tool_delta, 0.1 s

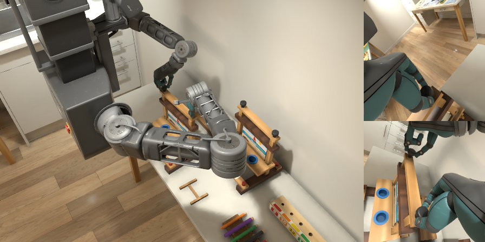R 6 1053 1024, 0 100 0, -9 0 100, 11, tips 16 28 124, 15 64 125, 7 45 63, -10 43 55. L -116 1052 1183, 0 100 0, 98 0 20, 12, tips 16 -28 124, 16 -64 125, 7 -45 62, -10 -44 55. Base. Camera 1366, -2 73 68, 100 3 0

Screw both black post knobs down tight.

R500500500500500500489t502524492i504477491m500500501r500500500 L499500500500500500488t501484495i502517494m500500500r500500500 B500500500
